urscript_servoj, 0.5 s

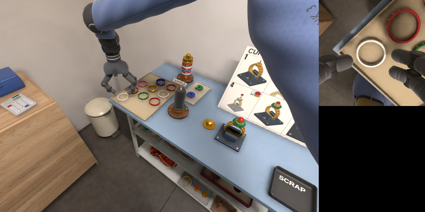R joints 117 -18 -112 81 -64 30 -102, 646 376 50, 0 -1 -100, 39 -92 1, 57, tips 0 -41 166, 15 39 167, -15 39 167. Torso joints 513. Camera 134 23 531, 68 20 -71, 28 -96 0
servoj([2.0482, -0.3163, -1.9588, 1.4130, -1.1085, 0.5279, -1.7779])
rq_move(160)
set_thumb([0.000, -0.041, 0.166])
set_index([0.015, 0.039, 0.167])
set_middle([-0.015, 0.039, 0.167])
set_torso([0.513])

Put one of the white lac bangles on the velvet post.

servoj([2.0334, -0.3184, -1.9661, 1.4162, -1.1014, 0.5131, -1.7727])
